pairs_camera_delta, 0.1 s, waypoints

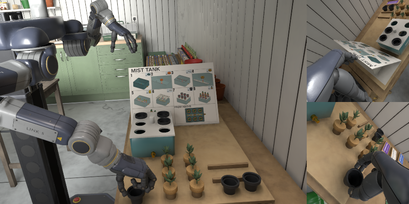R -52 259 727, 7 93 36, 96 -15 22, 50, tips 15 14 124, 24 79 125, 7 79 125, -10 40 66, -22 39 59. L -154 -256 1219, 6 93 37, -91 -9 40, 96, tips 15 12 123, 21 -106 124, 4 -106 125, -13 -107 122, -28 -104 102. Base. Camera 560, -6 -93 -37

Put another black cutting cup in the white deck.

R: position x=+0 y=+1 z=+1 rotation rx=+0.3 ry=-0.7 rz=-0.2 grip=-1 thumb thumb_x=+0 thumb_y=+3 thumb_z=+0 index index_x=+0 index_y=+0 index_z=+0 middle middle_x=+0 middle_y=+0 middle_z=+0 ring ring_x=+0 ring_y=+0 ring_z=+0 little little_x=+0 little_y=+0 little_z=+0 | L: position x=-1 y=+0 z=+1 rotation rx=+0.2 ry=+0.1 rz=-0.2 | base forward=+0 left=+0 turn_left=+0.0
